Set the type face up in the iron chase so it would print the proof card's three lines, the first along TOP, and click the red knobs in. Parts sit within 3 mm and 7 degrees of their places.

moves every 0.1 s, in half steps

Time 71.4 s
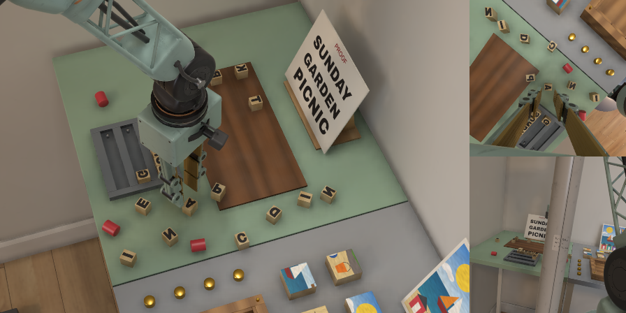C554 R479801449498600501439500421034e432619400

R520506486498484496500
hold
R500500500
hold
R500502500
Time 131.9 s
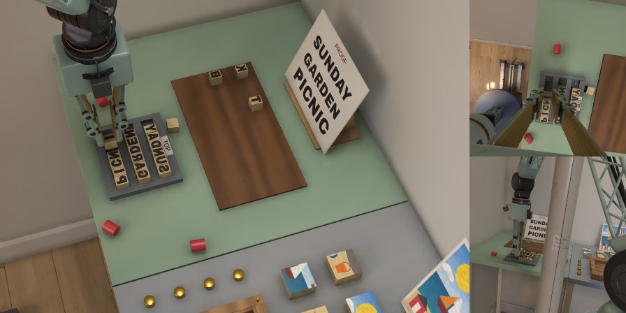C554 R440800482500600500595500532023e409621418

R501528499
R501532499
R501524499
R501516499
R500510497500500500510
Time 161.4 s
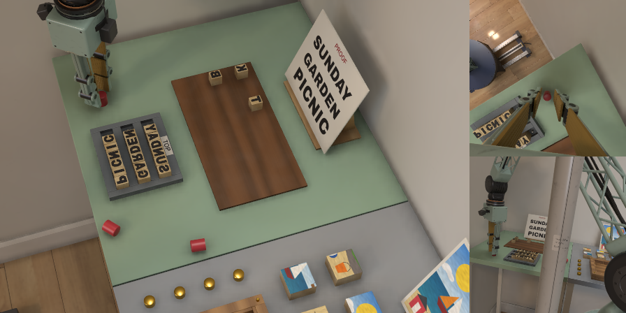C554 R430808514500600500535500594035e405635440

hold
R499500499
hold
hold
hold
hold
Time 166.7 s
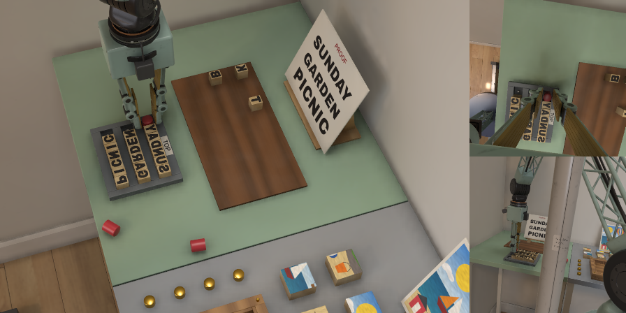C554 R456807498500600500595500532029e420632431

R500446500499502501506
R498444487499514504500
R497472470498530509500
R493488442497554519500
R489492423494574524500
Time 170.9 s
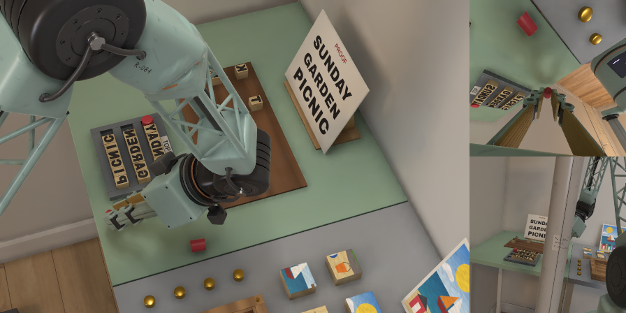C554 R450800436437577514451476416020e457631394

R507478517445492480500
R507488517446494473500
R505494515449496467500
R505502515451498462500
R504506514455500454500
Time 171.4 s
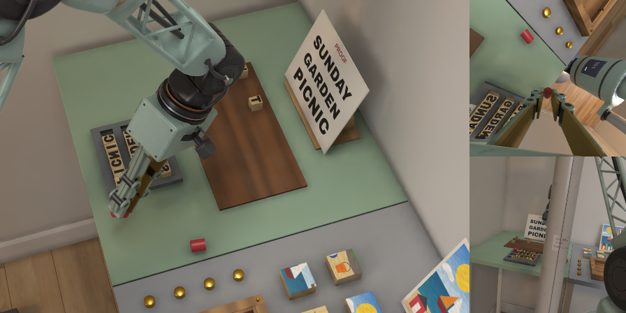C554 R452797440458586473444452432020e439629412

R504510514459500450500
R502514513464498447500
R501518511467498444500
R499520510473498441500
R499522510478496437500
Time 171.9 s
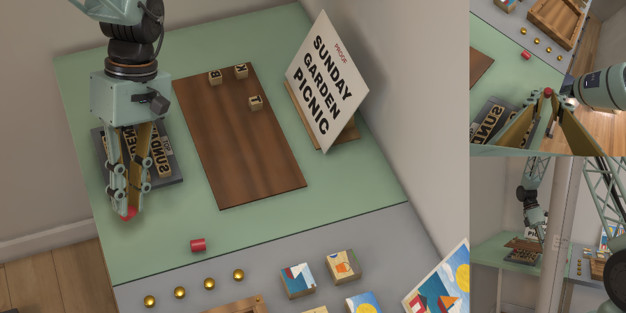C554 R453801443499584446423464447020e421633430

R500524508485494439500
R499526507492492440500
R500522506497492452500
R500516503500494467500
R500508500501498484500
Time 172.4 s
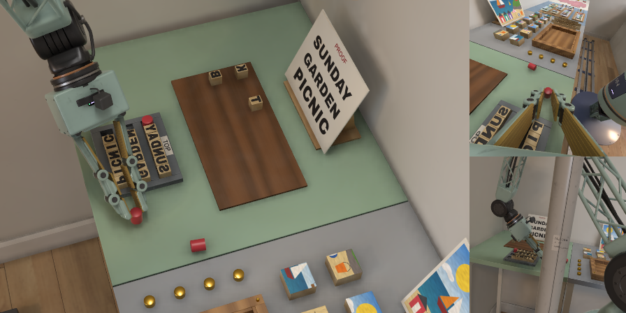C554 R453807445538571441416498445020e405640446

hold
hold
hold
R501508499
R500516500
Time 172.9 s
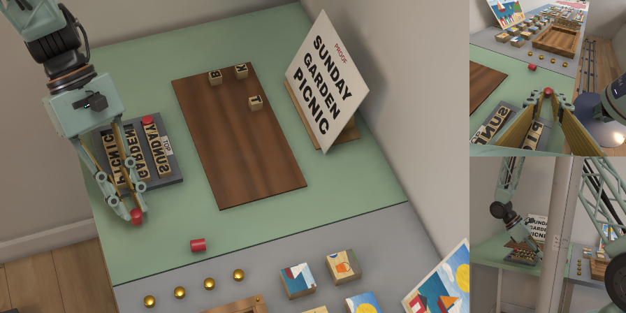C554 R453807445539571441416500445020e405641447

R500516500501500499500
R500510500501500499514
hold
hold
hold
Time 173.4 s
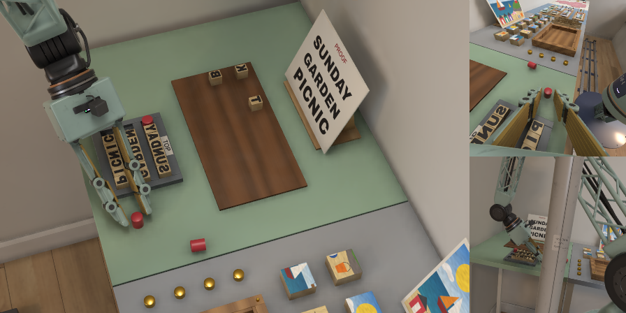C554 R453810444539571441416501445035e405642448

hold
hold
R500474500
R500450500500502500500
R500458500506508503500
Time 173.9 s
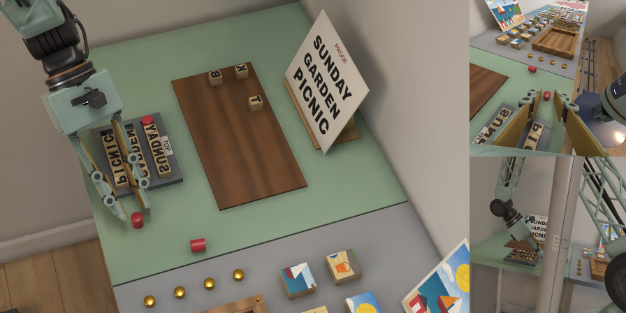C554 R453803445539571442416501446035e404639445

R504486501513514504500
R505496497525524511500
R507494495538530521500
R511494494545534524500
R510496495548534521500
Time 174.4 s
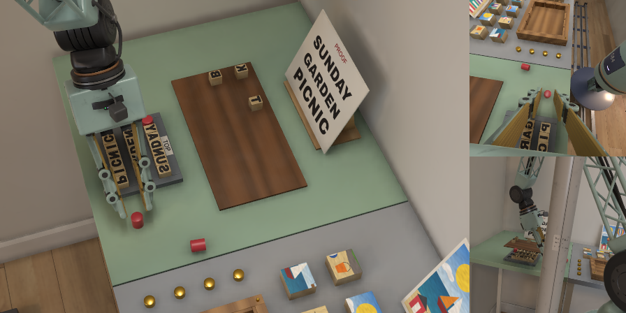C554 R455802444515589458405501468035e412627427

R505496494546534517500
R504496493547532513500
R505498494547532510500
R504498493543532506500
R503498494533524502500
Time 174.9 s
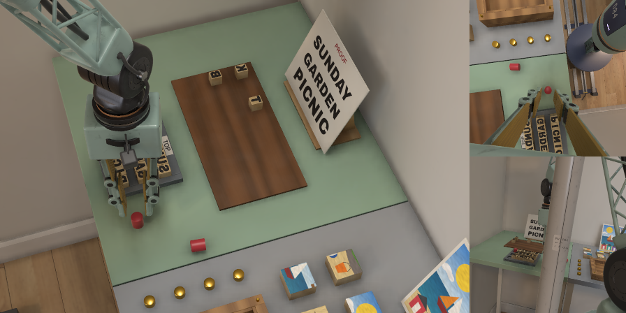C554 R456801442500600494400500497035e419616403

R500498497520514499500
R500498500508506500500
hold
hold
hold
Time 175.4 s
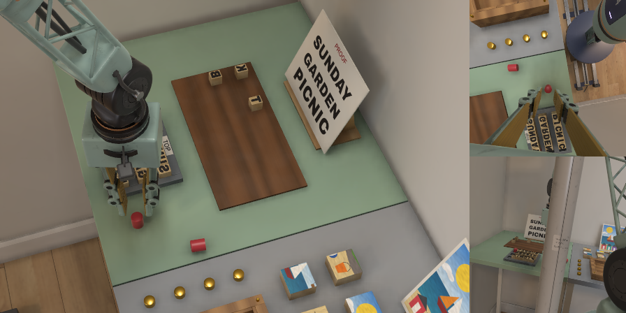C554 R456801442500600500400500501035e419613398

R500520500
R500538500
R500540500
R500522500500500500475
R500510500
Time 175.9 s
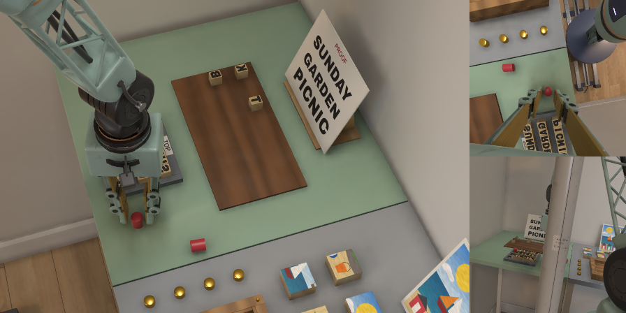C554 R456808442500600499400500501034e423617403

hold
hold
hold
hold
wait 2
R500472500
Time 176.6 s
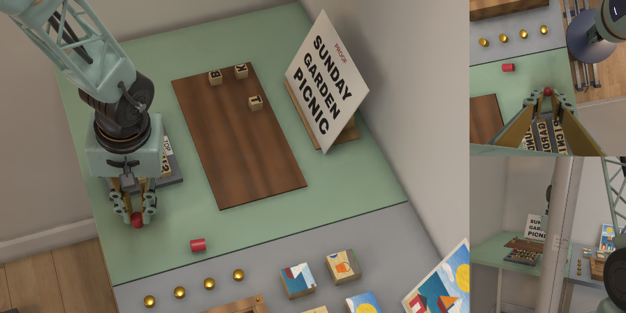C554 R456808442500600500400500501020e423617403

R499446504
R494438519500496500500
R493456544499490501500
R485476586499482501500
R480490624500476500500
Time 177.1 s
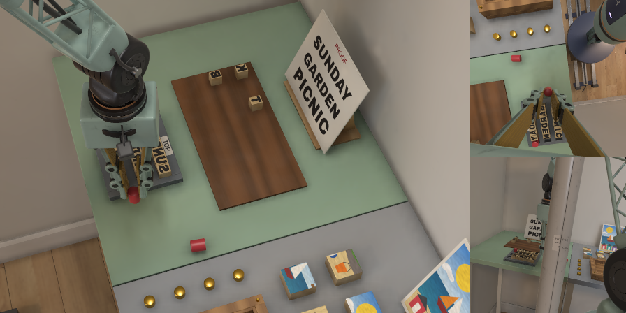C554 R454796451500600499400500494020e415613400

R476502644500474500500
R474502646504474501500
R475506639506476503500
R477510625506478503500
R484516593507486501500
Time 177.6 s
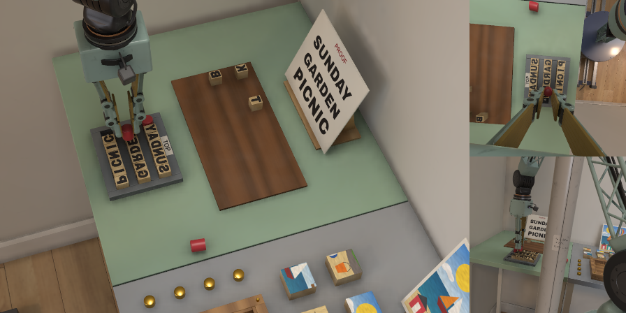C554 R448797487500600497404499472020e412623421

R489516557507492501500
R494510524507496501500
R498504509
hold
hold
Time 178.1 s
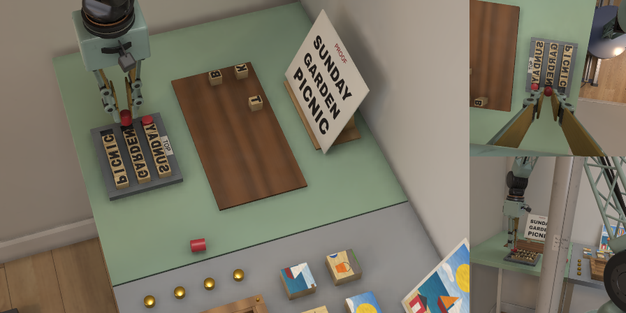C554 R446799495500600500405500468020e412626425

R501514499
R501524499
R500530497
R500522497
R501518499
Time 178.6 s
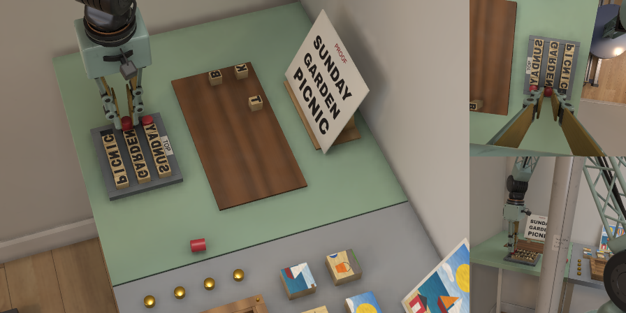C554 R447804495500600500405500468020e414628428

R501516499
R500514500
R500516500
R500516500
R500522500
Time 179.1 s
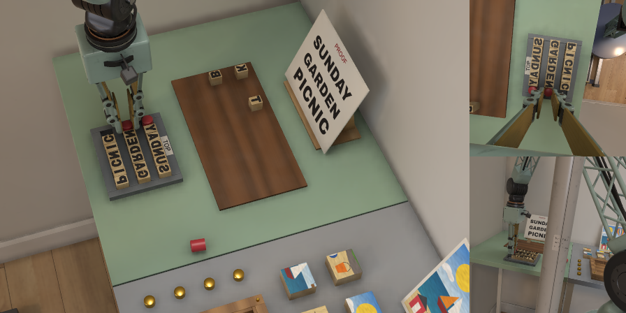C554 R447807495500600500405500468020e414629430

R500524500
R500526500
hold
hold
R500512500
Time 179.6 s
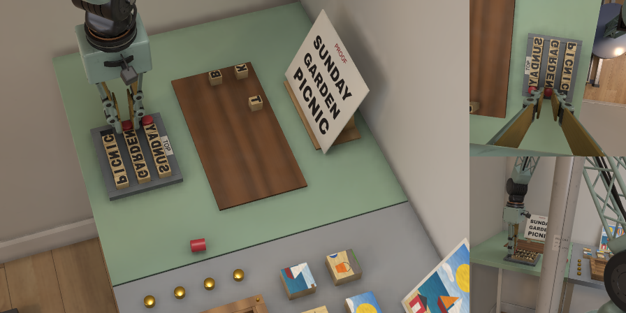C554 R447807495500600500405500468020e415630430

R500498500
R500496500
hold
hold
R500500500
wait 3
R500500500500500500510
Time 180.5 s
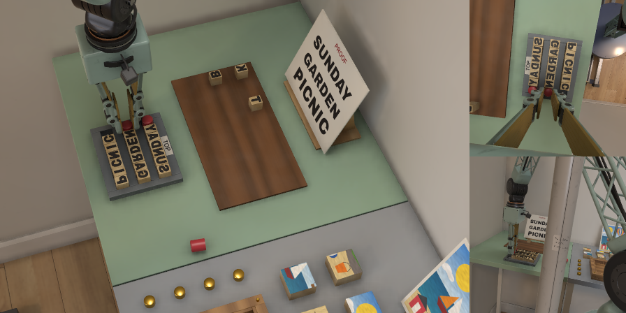C554 R447807495500600500405500468020e414629429

R500500500500500500508
hold
hold
hold
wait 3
R500470500
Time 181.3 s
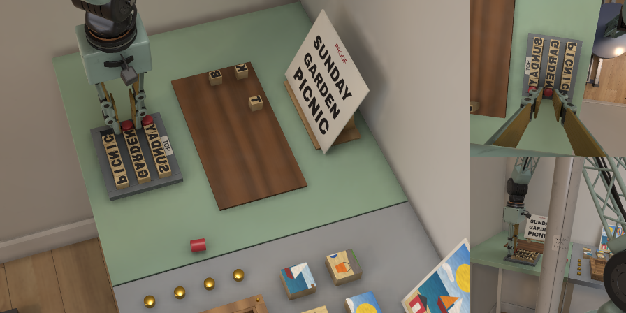C554 R447807495500600500405500468029e414629429

R503446497499498499506
R515448486497486492500
R528478474495472485500
R541494457490456478500
R552498442487446472500
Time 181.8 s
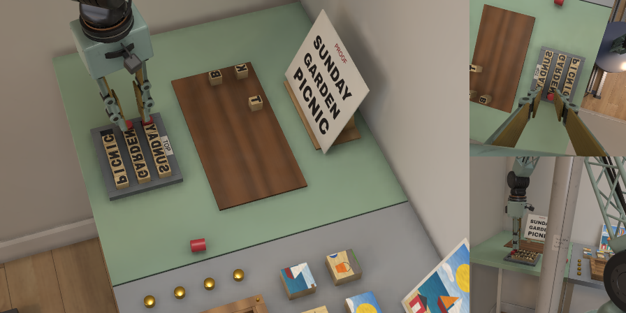C554 R452798490510600498413508451035e411624423

R559504434484442470500
R557502427484442473500
R554500422484442475500
R553500416483444477500
R549502412483448483500
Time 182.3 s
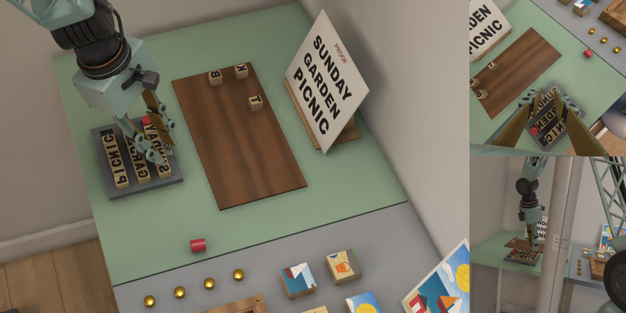C554 R467798470532595498453514413035e410619415

R544502408482450487500
R541500400482450490500
R536500393485452492500
R535502383486454495500
R529508389486458501500
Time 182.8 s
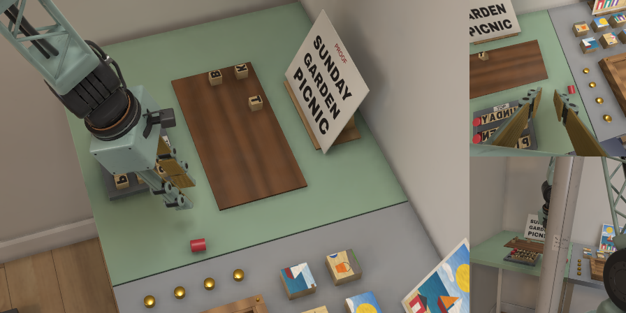C554 R478798444539592504497505400035e415613401

R523516402488466505500
R517522427492476506500
R509522451495486506500
R504516474
hold
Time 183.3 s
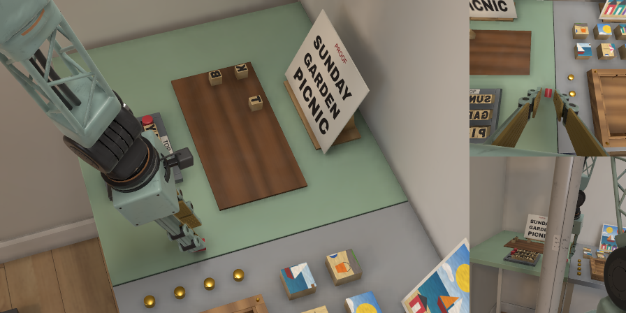C554 R481802427533594507518501402035e423612391

hold
hold
hold
R500520500
R500538500
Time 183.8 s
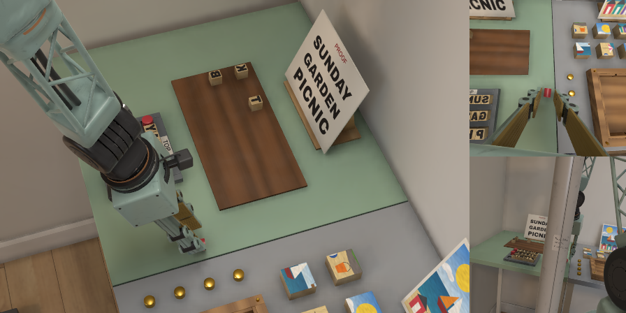C554 R481804427534594506518500402035e424614393

R499538501500498500500
R497522500500498500475
R500510500
hold
hold
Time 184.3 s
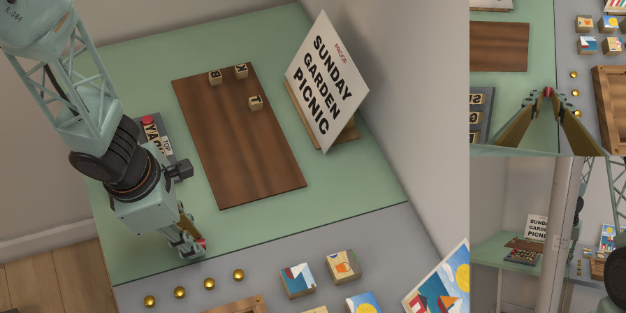C554 R481810427534594506518500402021e429617398

hold
hold
hold
hold
R500486500
R500474500499500499500
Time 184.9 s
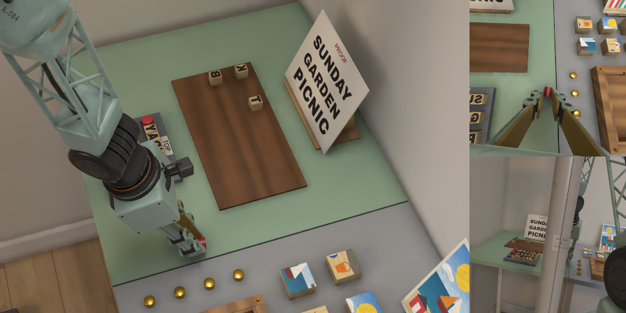C554 R481808427534594506518500402020e428617397

R496476499494492492500
R497486500488484484500
R496482504476472476500
R495476503464464471500
R495474503452462470500
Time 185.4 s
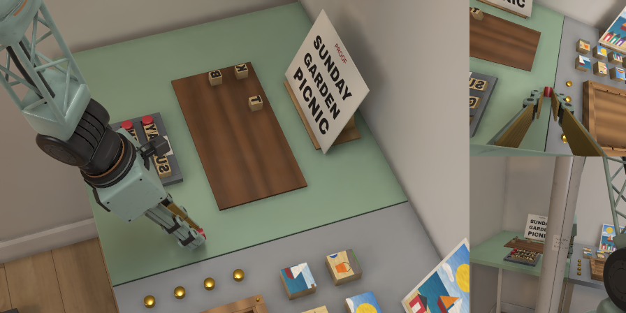C554 R480802427550587498538476411020e420615401

R496476504445462472500
R495482506441464476500
R496486504438468479500
R497490506433472485500
R499496507430478491500
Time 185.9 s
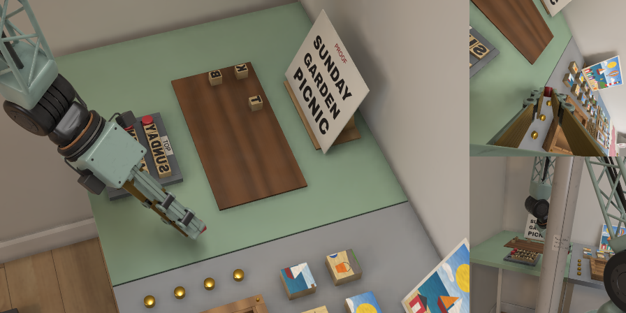C554 R480797429567569473553430452020e411623422

R499504507428484497500
R499510507429492501500
R500514508430498507500
R503518508433504515500
R506518508436512523500
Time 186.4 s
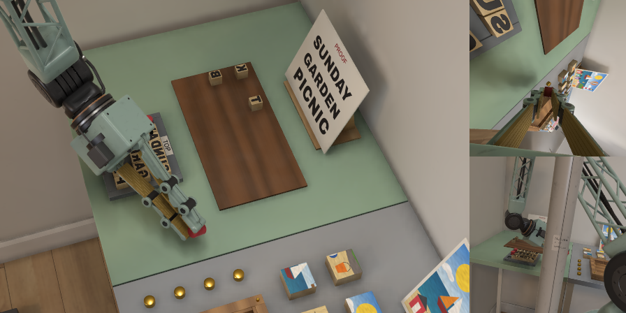C554 R480800431563548439562421502020e413644448

R509520505444520533500
R509522505450524538500
R510522504459528546500
R513522504465534554500
R516522501472538561500
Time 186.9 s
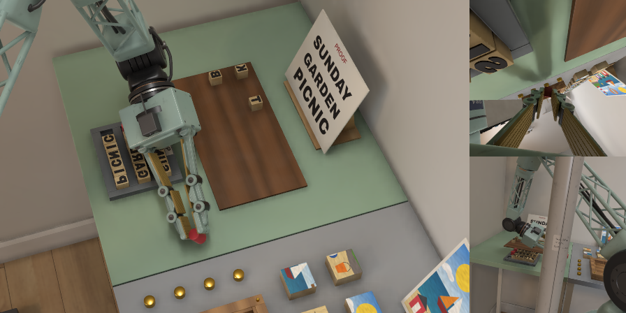C554 R482805433526538411590458508020e432666459

R516522501483540568500
R514520499489536563500
R511514497496526550500
R505510497497516530500
R501504499499506513500
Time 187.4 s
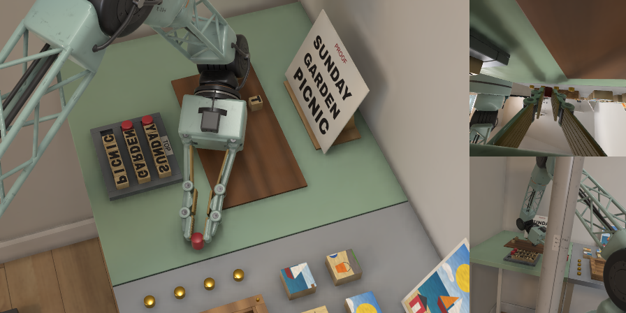C554 R485808432487534407599500486020e455683456

hold
hold
hold
R500510500501500501500
R500518500500500503500
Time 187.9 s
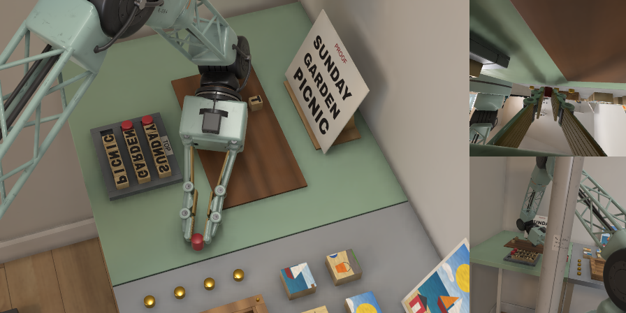C554 R485809433487534407599501487020e455683456

R501516499
R501510499500500500514
R500504500
hold
hold
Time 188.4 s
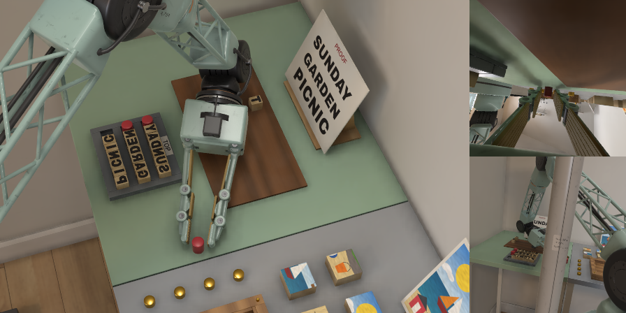C554 R485811433487534407599501487035e456686457

hold
hold
R500472500
R500450500501500501500
R500458500507502501500
R503484500516506501500
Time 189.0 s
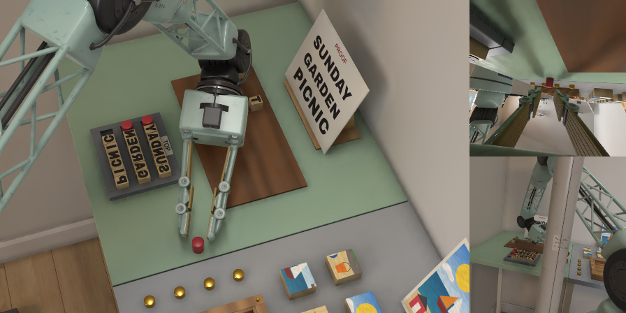C554 R485804433487536408599502487035e454679454

R503494497531508501500
R501492496547506502500
R501490496555506501500
R503492497559506499500
R501492496561506498500
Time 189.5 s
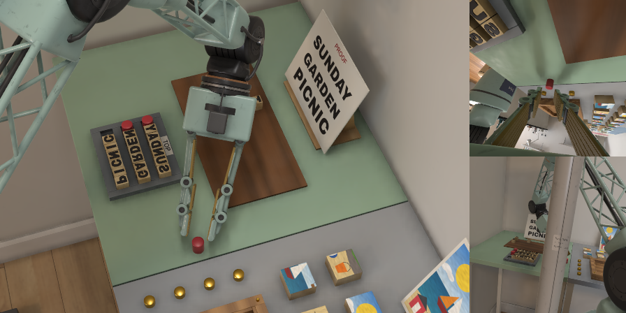C554 R486803432482568429598509484035e452654435

R500492494561508495500
R501492496558508493500
R500494494555506490500
R498494493550506486500
R498496493546506485500
